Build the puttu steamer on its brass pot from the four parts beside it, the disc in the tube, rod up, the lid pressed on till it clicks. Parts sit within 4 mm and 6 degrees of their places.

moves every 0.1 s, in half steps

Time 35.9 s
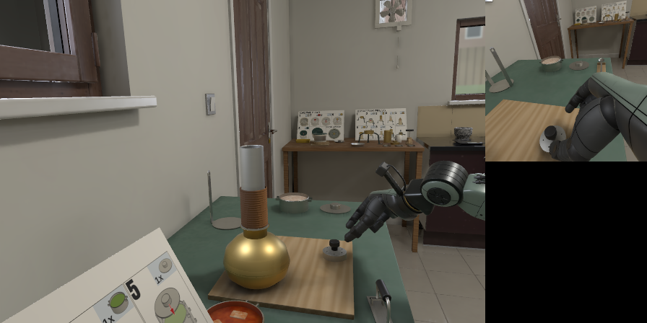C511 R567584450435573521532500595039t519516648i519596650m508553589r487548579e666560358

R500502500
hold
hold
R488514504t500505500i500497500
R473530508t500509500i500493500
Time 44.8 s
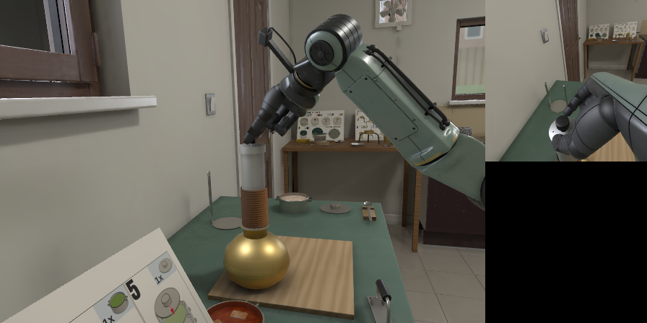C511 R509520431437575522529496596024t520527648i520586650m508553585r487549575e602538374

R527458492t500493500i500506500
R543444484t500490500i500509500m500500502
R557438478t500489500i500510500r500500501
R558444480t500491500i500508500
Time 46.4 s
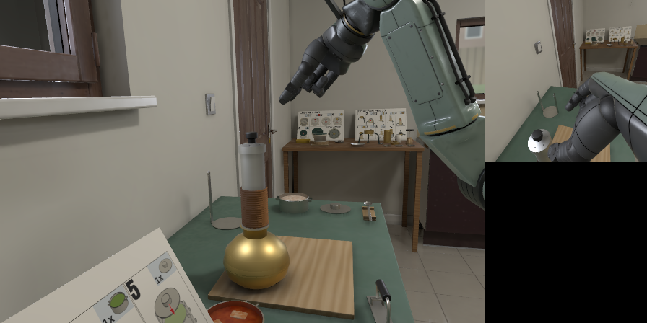C511 R527500424437575522529496596046t520512649i520600650m508553589r487548580e600536373

done
